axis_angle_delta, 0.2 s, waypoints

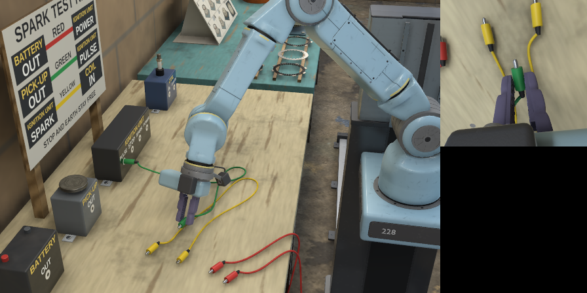R 348 -478 900, 42 -13 -90, -31 -95 0, 13. Base. Camera 1264 -220 1619, -85 -17 -50, -20 98 -1

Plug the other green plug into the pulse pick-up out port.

position: 0.1 -2.4 4.0; rotation: -0.01 0.02 -1.00 17.9; gripper: 0.0
base: -0.1 0.0 0.0
